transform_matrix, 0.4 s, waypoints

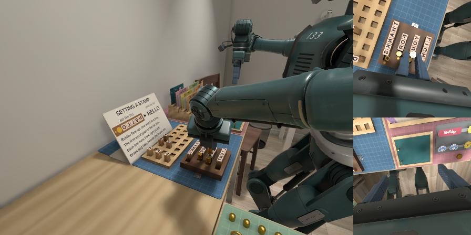R 331 -118 232, 0 0 -100, 0 -100 0, 110. L 359 258 91, 2 -53 -85, -100 -3 -1, 14. Base. Camera 281 717 387, 35 -84 -40, -92 -38 -1
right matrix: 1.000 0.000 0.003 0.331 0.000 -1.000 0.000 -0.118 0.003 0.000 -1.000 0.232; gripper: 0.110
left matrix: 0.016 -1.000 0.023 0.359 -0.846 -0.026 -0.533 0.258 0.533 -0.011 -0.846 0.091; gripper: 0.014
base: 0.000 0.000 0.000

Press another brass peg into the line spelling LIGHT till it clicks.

right matrix: 1.000 0.000 0.000 0.331 0.000 -1.000 0.000 -0.118 0.000 0.000 -1.000 0.231
left matrix: -0.083 -0.995 -0.049 0.328 -0.840 0.096 -0.533 0.284 0.536 -0.003 -0.844 0.063; gripper: 0.000
base: -0.001 0.000 0.000
